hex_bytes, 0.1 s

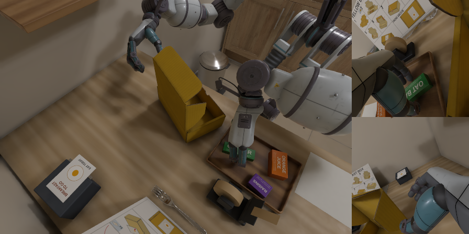R -91 446 534, 41 49 -77, -88 0 -47, 62, tips 22 18 154, 30 100 155, 6 100 155. L 214 568 245, 27 96 -9, 32 0 95, 57, tips 21 -20 153, 30 -96 155, 6 -97 154. Base. Camera 1381, 0 84 55, 100 0 0

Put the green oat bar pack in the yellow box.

8008008008008008007AC8008008008008008008008008008008008008008008009127FF7D88008008208008068257FF800800800
